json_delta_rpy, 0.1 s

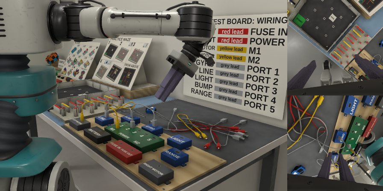R 217 -468 122, -13 55 -83, -67 56 48, 21. L 439 -43 330, 0 0 -100, 0 -100 0, 128. Base. Camera -709 -447 364, 97 4 -25, 4 -100 0

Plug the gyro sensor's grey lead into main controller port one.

{"right": {"position": {"x": 3.4, "y": 2.0, "z": 0.8}, "rotation": {"roll": -1.3, "pitch": 3.3, "yaw": -10.0}}}
